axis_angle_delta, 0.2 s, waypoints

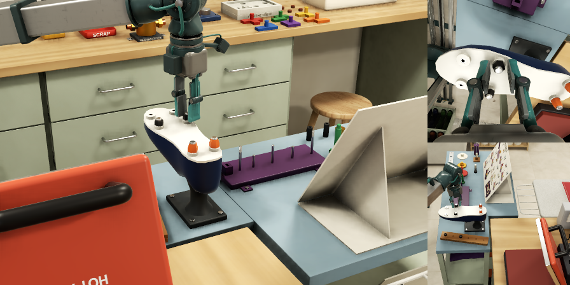R 702 -564 170, 0 0 -100, 30 -95 0, 26. Base. Camera 215 -1620 667, 41 80 -44, 89 -46 1

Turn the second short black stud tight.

position: 0.0 0.0 0.0; rotation: 0.00 0.00 1.00 39.0
base: 0.0 0.0 0.0
